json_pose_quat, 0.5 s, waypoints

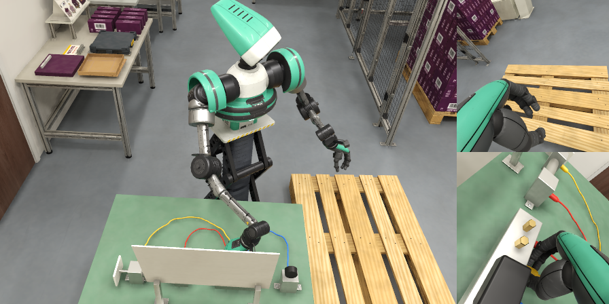R 516 -360 53, 12 15 -98, -62 -76 -19, 8, tips 12 38 123, 23 60 125, 6 61 124, -10 43 56, -22 41 51. L 375 294 134, 29 -11 -95, 4 -99 13, 27, tips 15 -26 124, 23 -68 125, 6 -68 125, -10 -40 66, -22 -39 59. Base. Camera 1204 -875 1380, -63 42 -66, 53 85 3
{"right": {"position": [0.516, -0.360, 0.053], "rotation": [0.091, -0.937, 0.337, -0.033], "gripper": 0.008, "thumb": [0.012, 0.038, 0.123], "index": [0.023, 0.060, 0.125], "middle": [0.006, 0.061, 0.124], "ring": [-0.010, 0.043, 0.056], "little": [-0.022, 0.041, 0.051]}, "left": {"position": [0.375, 0.294, 0.134], "rotation": [0.059, 0.987, 0.029, 0.147], "gripper": 0.027, "thumb": [0.015, -0.026, 0.124], "index": [0.023, -0.068, 0.125], "middle": [0.006, -0.068, 0.125], "ring": [-0.010, -0.040, 0.066], "little": [-0.022, -0.039, 0.059]}, "base": [0.000, 0.000, 0.000]}

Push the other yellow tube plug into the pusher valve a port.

{"right": {"position": [0.525, -0.366, 0.054], "rotation": [0.090, -0.937, 0.336, -0.039], "gripper": 0.000, "thumb": [0.021, 0.063, 0.111], "index": [0.021, 0.047, 0.120], "middle": [0.006, 0.049, 0.119], "little": [-0.021, 0.041, 0.052]}, "left": {"position": [0.377, 0.293, 0.134], "rotation": [0.058, 0.987, 0.029, 0.146], "thumb": [0.016, -0.026, 0.124], "middle": [0.006, -0.067, 0.125], "little": [-0.021, -0.040, 0.059]}}
